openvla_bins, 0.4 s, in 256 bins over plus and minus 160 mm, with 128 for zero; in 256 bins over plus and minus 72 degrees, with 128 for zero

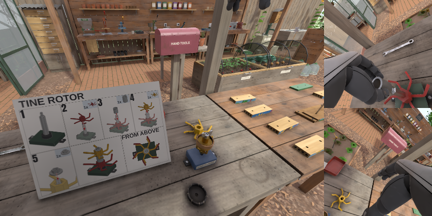R 177 -221 286, 0 82 58, -6 -57 82, 96, tips 15 -12 123, 21 106 124, 4 106 125. L -531 170 222, -1 82 57, 75 38 -53, 24, tips 15 -27 124, 21 -65 125, 4 -66 125. Base. Head -4 35. Camera 460, 0 -82 -57

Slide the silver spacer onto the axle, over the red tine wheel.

128 128 128 128 128 128 255 128 128 128 128 128 128 128 128 128 127 146 143 128 128 129 23 128 128 128 128 128 128 128 128 128 128 128 128 128 128
